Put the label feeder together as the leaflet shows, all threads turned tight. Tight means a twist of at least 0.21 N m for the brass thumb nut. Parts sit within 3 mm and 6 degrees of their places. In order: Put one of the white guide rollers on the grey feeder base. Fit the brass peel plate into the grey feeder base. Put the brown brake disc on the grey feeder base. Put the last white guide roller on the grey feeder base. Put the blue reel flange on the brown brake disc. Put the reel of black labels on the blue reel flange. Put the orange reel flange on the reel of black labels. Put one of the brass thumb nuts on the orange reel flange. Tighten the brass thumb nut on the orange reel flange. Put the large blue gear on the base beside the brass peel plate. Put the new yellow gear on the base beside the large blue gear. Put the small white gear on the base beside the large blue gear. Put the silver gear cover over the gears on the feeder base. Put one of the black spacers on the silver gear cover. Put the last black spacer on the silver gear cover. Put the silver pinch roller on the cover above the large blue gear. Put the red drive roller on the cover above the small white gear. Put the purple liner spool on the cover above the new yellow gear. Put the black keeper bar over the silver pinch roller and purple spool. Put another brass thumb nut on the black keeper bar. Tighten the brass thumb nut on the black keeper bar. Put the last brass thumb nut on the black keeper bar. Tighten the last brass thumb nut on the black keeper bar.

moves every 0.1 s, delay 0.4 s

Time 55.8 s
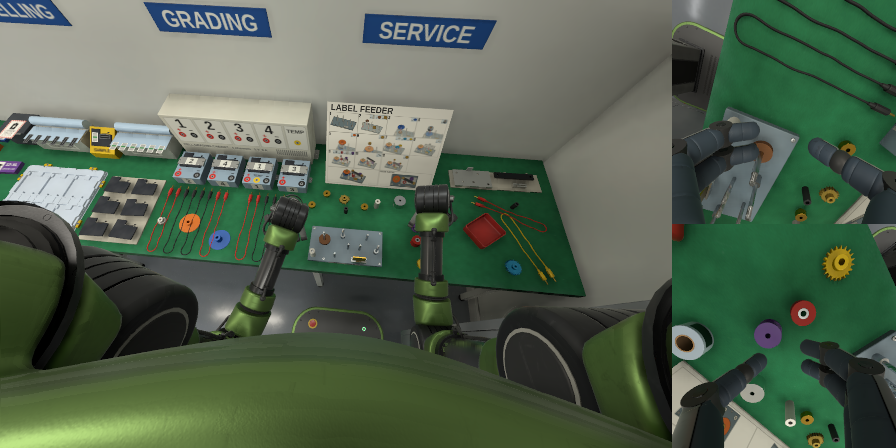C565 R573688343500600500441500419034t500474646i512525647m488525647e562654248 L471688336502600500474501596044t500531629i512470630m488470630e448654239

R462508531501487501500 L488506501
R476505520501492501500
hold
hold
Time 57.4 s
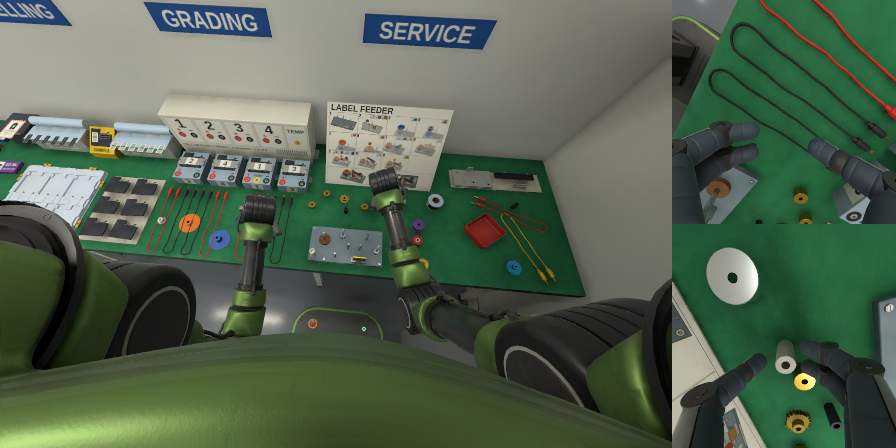C565 R547703366500600500469500405034t500474646i512525647m488525647e557651264 L452693339500600500458500591044t500531629i512470630m488470630e451654238

hold
R501499499
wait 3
Rt500505500i500496500m500495500
Ri500495500
Rt500505500i500495500m500495500
Rt500506500i500495500m500494500
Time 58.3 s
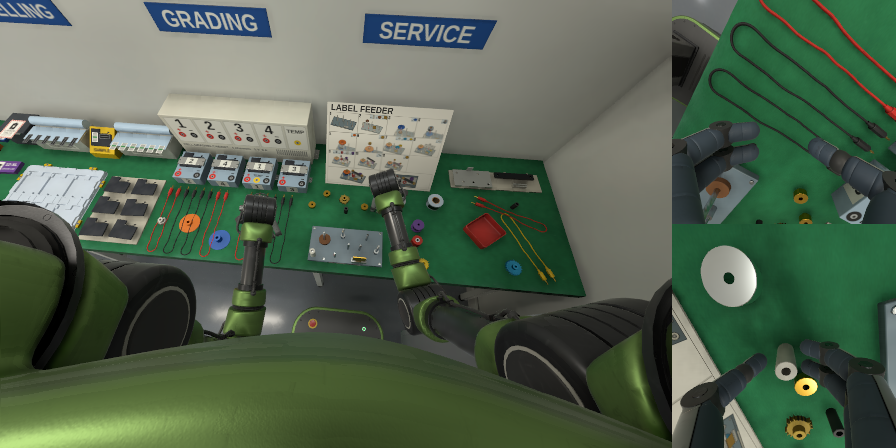C565 R547703366500600500469500405034t500474646i512525647m488525647e557651264 L452693339500600500458500591044t500531629i512470630m488470630e451654238

Rt500505500i500495500m500495500
Rt500506500i500495500m500495500
Rt500506500i500495500m500494500
Rt500506500i500495500m500494500
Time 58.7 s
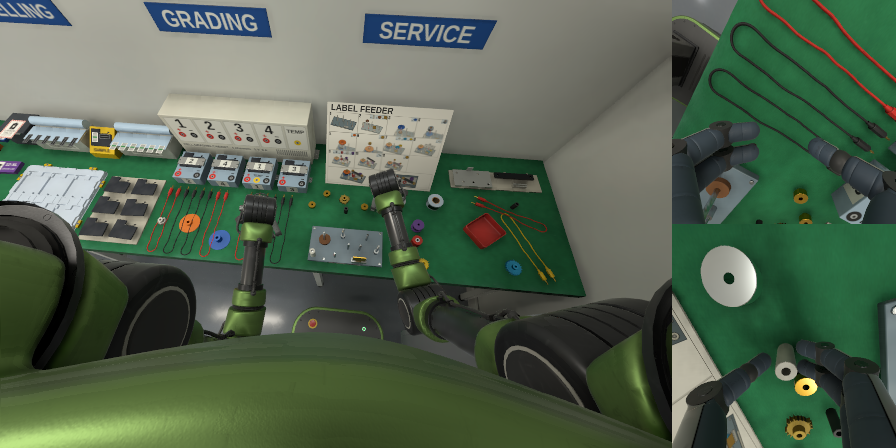C565 R547703366500600500469500405023t500479646i512520647m488519647e557651264 L452693339500600500458500591044t500531629i512470630m488470630e451654238

Rt500501500i500495500m500499500
Ri500495500
Rt500504498i500498499m500496498
Rt500509496i500497498m500492497
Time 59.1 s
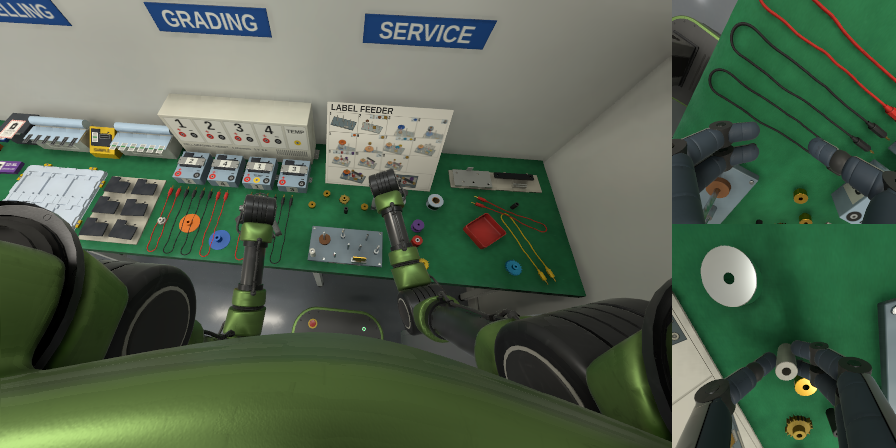C565 R547703366500600500469500405012t500485646i512514647m488515647e557651264 L452693339500600500458500591044t500531629i512470630m488470630e451654238

R501497499t500511496i500496498m500491497
R500482496i500495498
R500465492
R498452481
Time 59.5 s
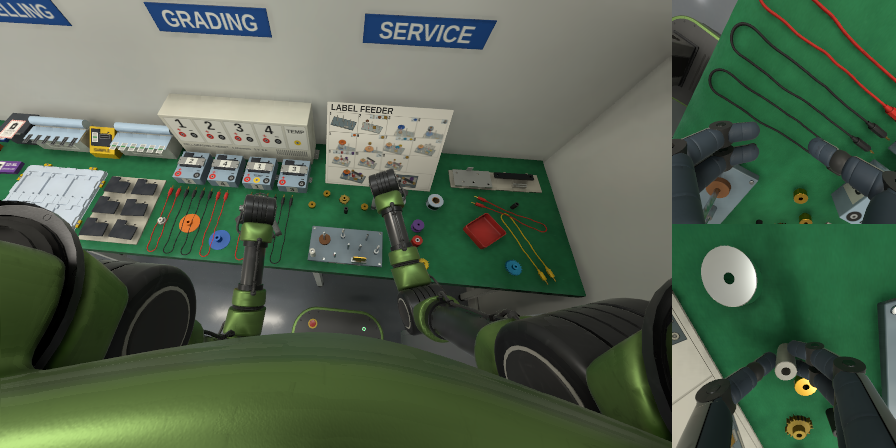C565 R547703366500600500469500405011t500485646i512512647m488514647e557651264 L452693339500600500458500591044t500531629i512470630m488470630e451654238

R496451468t500508497
R491458454t500509497i500494498m500490497
R486467446t500510496i500493497m500489496
R480478441t500511496i500492497m500488496
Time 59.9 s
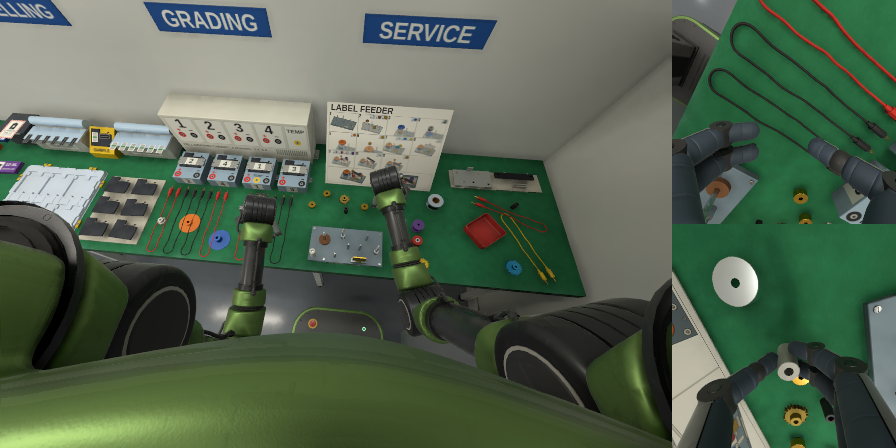C565 R547694363500600500469500405010t500487645i512513647m488515647e558652262 L452693339500600500458500591044t500531629i512470630m488470630e451654238

R474487440
R466494442
R460498446499500501500
R454501452
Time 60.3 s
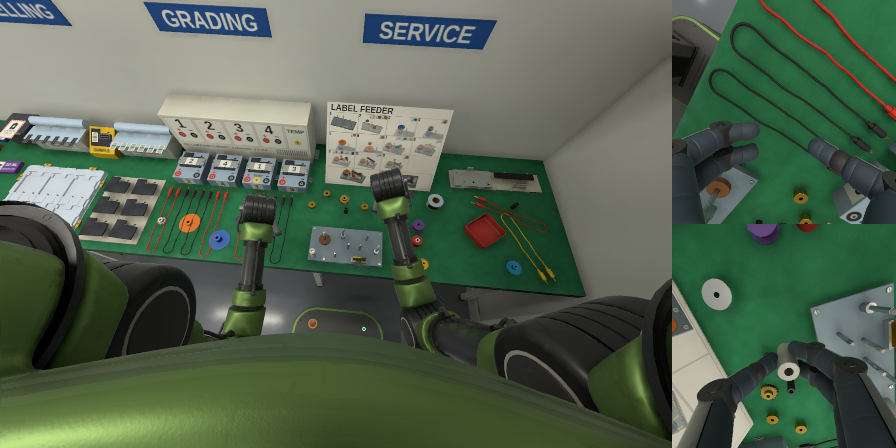C565 R542681347500600501469501405009t500487645i512512646m488514647e559654251 L452693339500600500458500591044t500531629i512470630m488470630e451654239

R450504457
R446509463
R445513469
R453520477
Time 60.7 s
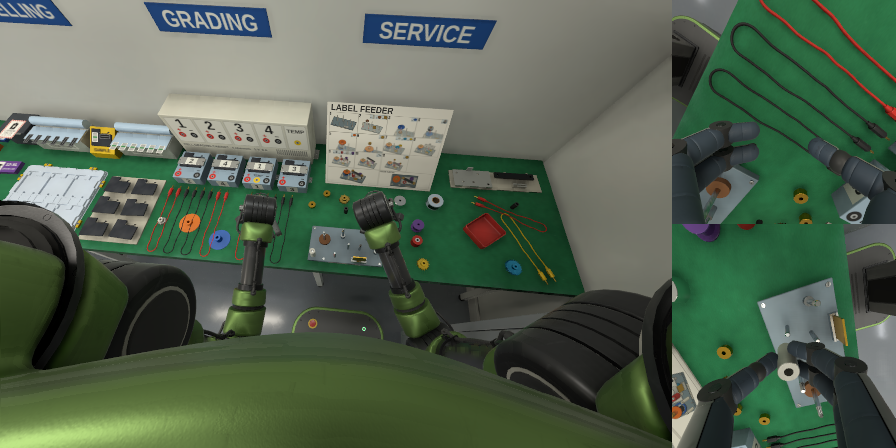C565 R529680328500600501469500405009t500487645i512512646m488514647e562655240 L452693339500600500458500591044t500531629i512470630m488470630e451654239

R465523485
R480518491
R492509496t500510496i500493497m500489496
Rt500507498i500495498m500491497
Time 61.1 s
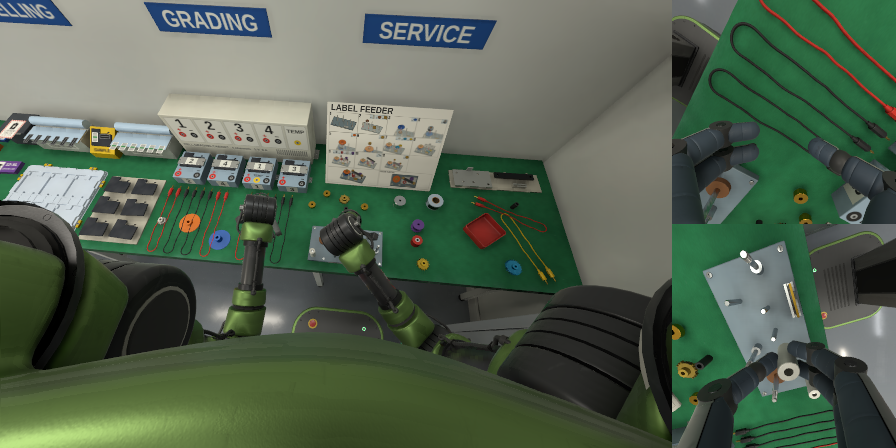C565 R509685316500600500469500405009t500487645i512512646m488514647e562655240 L452693339500600500458500591044t500531629i512470630m488470630e451654239

hold
hold
R501500499t500508497
R501502499
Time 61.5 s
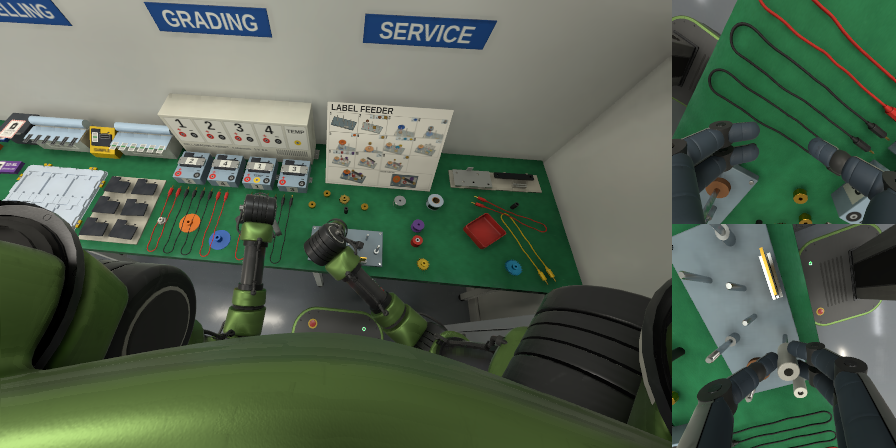C565 R506689315500600500469500405009t500487646i512512646m488514647e561655241 L452693339500600500458500591044t500531629i512470630m488470630e451654239

R501504499
R501505499
R501506499
R501506499
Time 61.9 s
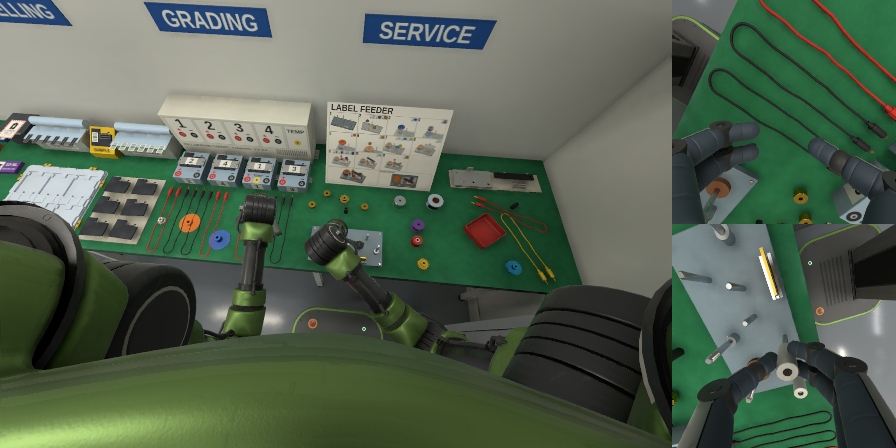C565 R506689315500600500469500405010t500486646i512512646m488514647e561655241 L452693339500600500458500591044t500531629i512470630m488470630e451654239

R501507499
R501507499
R501507499
R500506499
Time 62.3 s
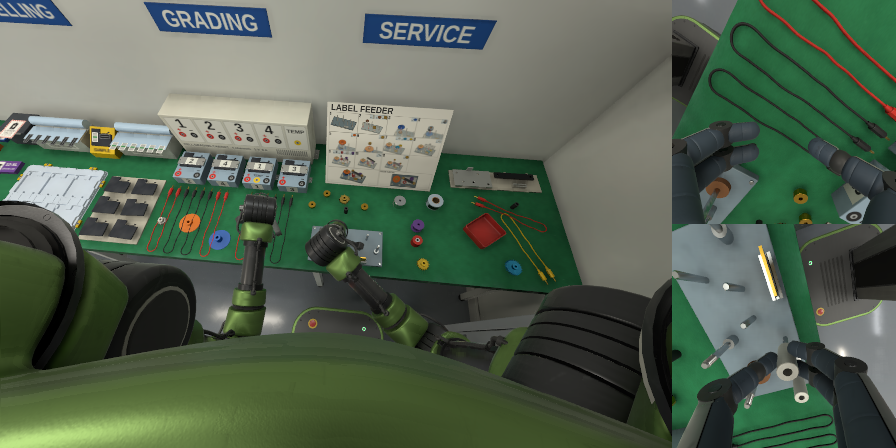C565 R506691315500600500469500405010t500486646i512512646m488514647e562655240 L452693339500600500458500591044t500531629i512470630m488470630e451654239

R500506499
R500506499
R501507499
R501507499
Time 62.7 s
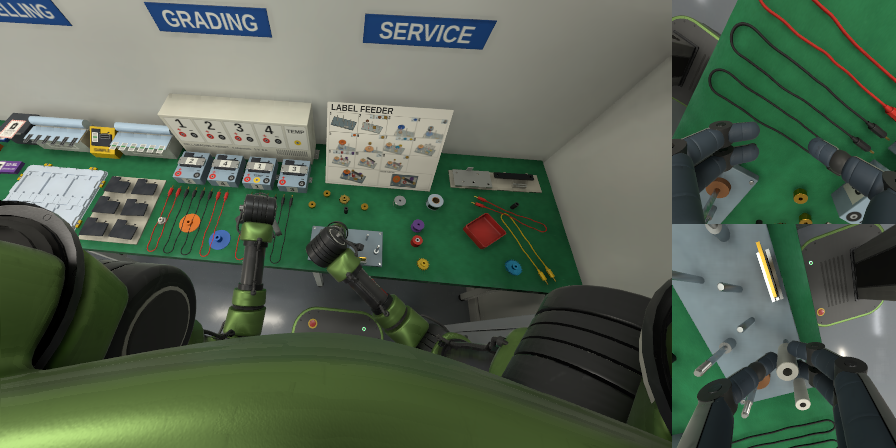C565 R506694315500600500469500405010t500486646i512512646m488514647e562655240 L452693339500600500458500591044t500531629i512470630m488470630e451654239

R501506499
R500506499
R500506500
R500507499
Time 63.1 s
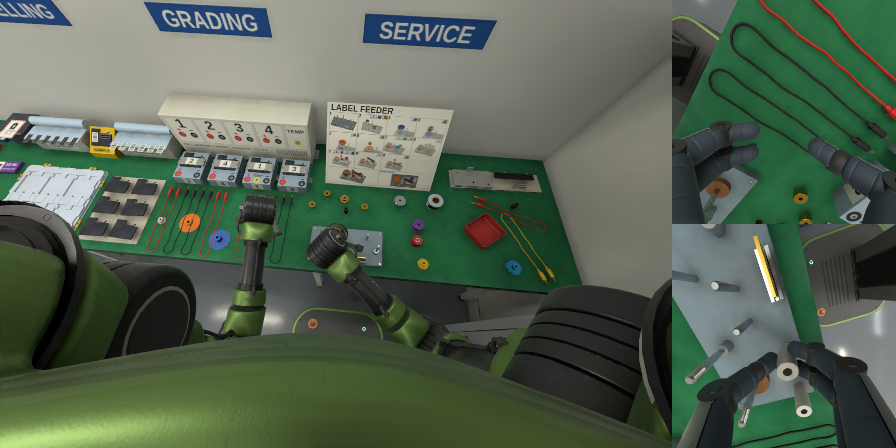C565 R506697315500600500469500405010t500486646i512512646m488514647e563655240 L452693339500600500458500591044t500531629i512470630m488470630e451654239

R501507499
R501506499
R501504499
hold
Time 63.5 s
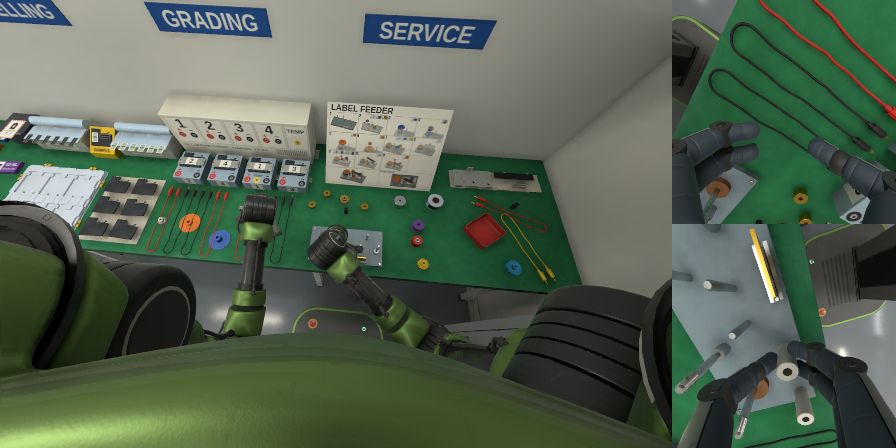C565 R506699315500600500469500405010t500486646i512512646m488514647e563655239 L452693339500600500458500591044t500531629i512470630m488470630e451654239

R500501499
hold
hold
R501499499 L486502506500497500500t500498500i500501500m500501500
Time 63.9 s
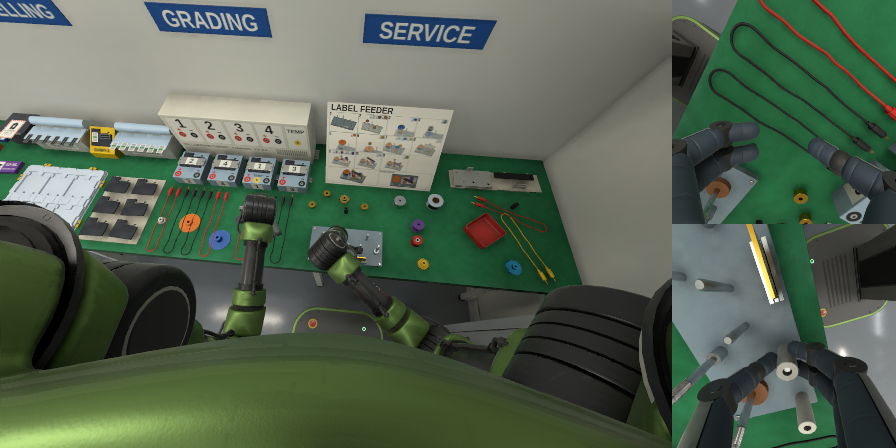C565 R506701315499600500469500405010t500486646i512512646m488514647e563655239 L452693339500600500458500591044t500531629i512470630m488470630e451654239

Rt500504499i500498500m500496499 L471505513500494500500
R501497500t500499500i500501500m500501500 L455507517500490500500t500495498i500503499m500503499
R501494500t500498500i500502500m500502500 L447508516501488501500t500499500i500501500m500501500
R501480500t500497500i500503500m500503500 L443509510501487501500t500496498i500503499m500503499
R503466501t500496500i500504500m500503500 L441510503501487501500t500500501i500500501m500500501
R516460507500501500500t500493500i500508500m500506499 L441510494500487501500t500497499i500502500m500502500
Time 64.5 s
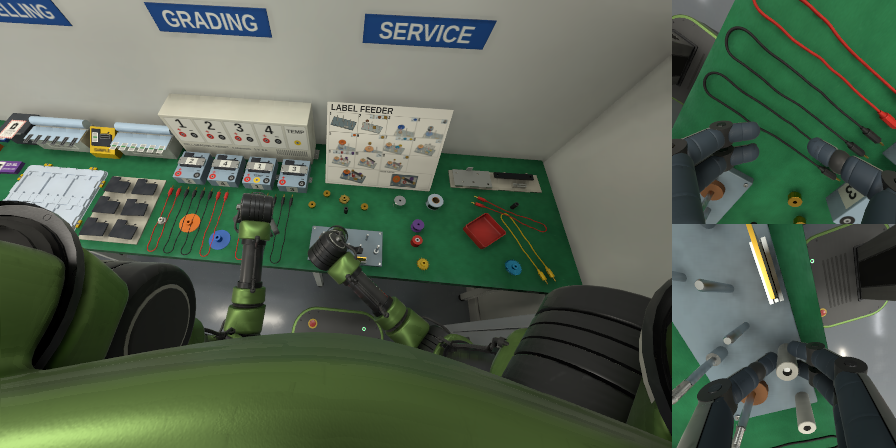C565 R506700315499600500469500405011t500486646i512513647m488515648e563655239 L444694343501600499453501588041t500529629i512471630m488471630e452654243

R532463515500503500500i500506500 L443511485500487501500t500502501i500500501m500500501
R546474522500504500500m500502498 L446510477500487501500
R553484525500505500500m500499499 L450510471500488501500
R556491527500505499500 L458508470500490501500
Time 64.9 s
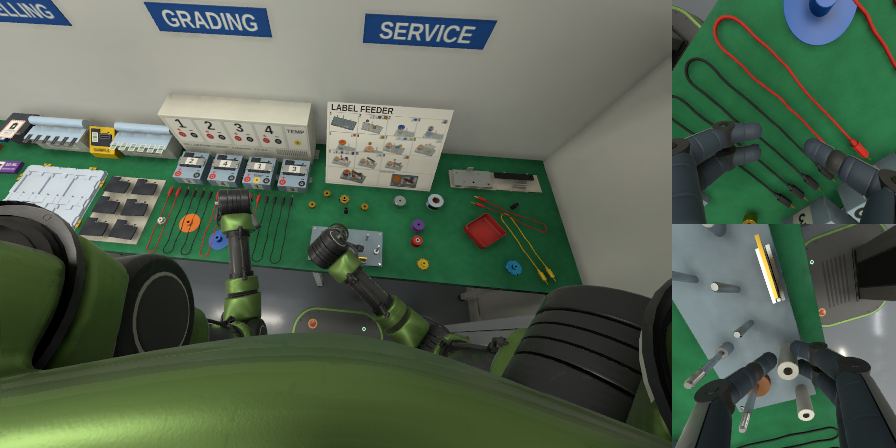C565 R508691316499600500469500405021t500481646i512517647m488522648e562655240 L423698345501600500440500580037t500527629i512472630m488472630e453655248

R557495527500505499500m500498500 L468506472500492501500
R557498528501504499500 L480503481500495501500
R557500527501504499500
R557501528501505499500 L498500497500499501500
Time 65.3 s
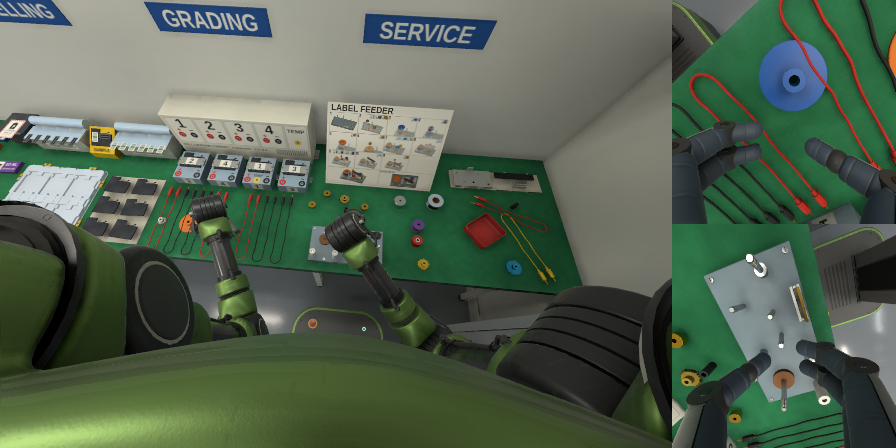C565 R522684323499600499464499407027t500478646i512521647m488523646e563655239 L407701338501600500430501571039t500528629i512472631m488472631e455655247

R556502528501505499500
R556506527500505499500
R554511526500505499500
R546519522
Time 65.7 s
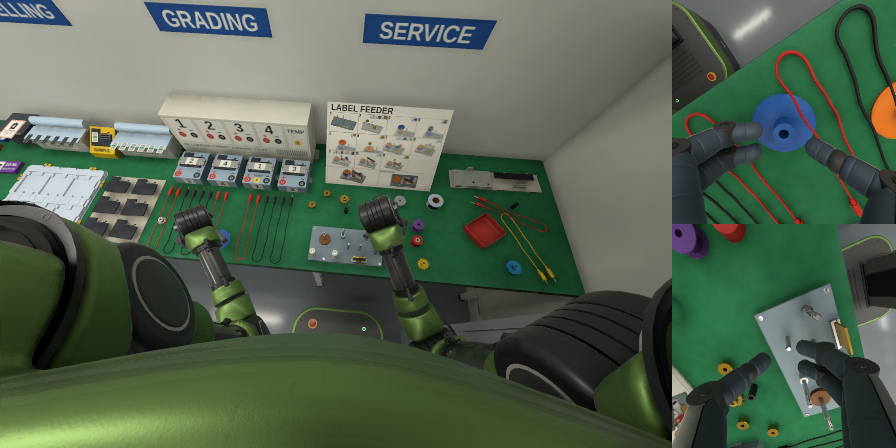C565 R545684334499600499459499409026t500478646i512521647m488521646e562655240 L400703333500600500426500567039t500528629i512472631m488472631e456654246

R535525516501503500500
R520521509
R509511503
hold
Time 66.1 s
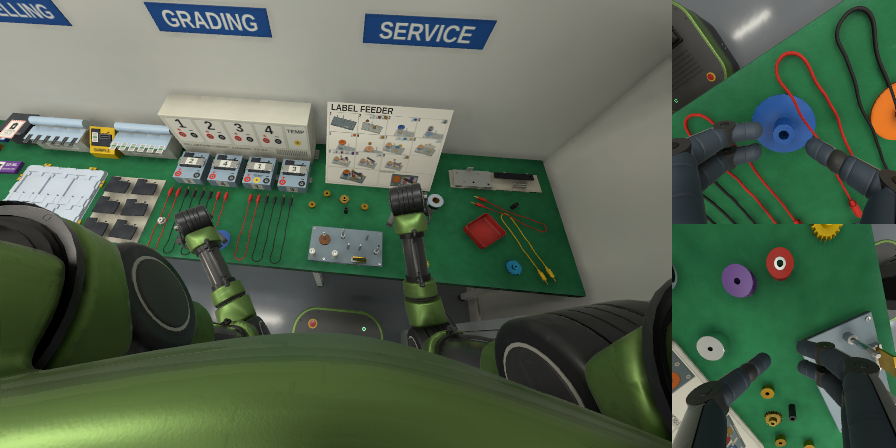C565 R562686342500600499454499411026t500478646i512521647m488521646e562655245 L400703332500600500425500567039t500528629i512472631m488472631e456654246

hold
hold
L500507500
L499514501
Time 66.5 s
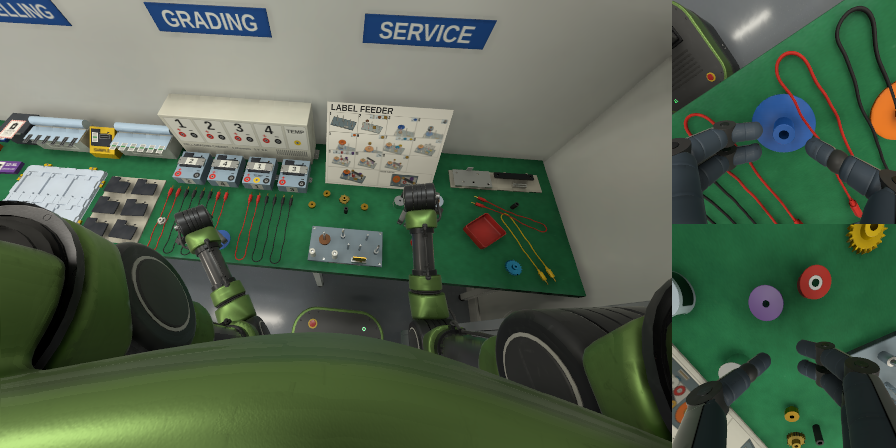C565 R569693346499600500452499412026t500478646i512521647m488521646e562654246 L400703332500600500425500567039t500528629i512472631m488472631e456654246

L499518501
L499515500
hold
L500503499
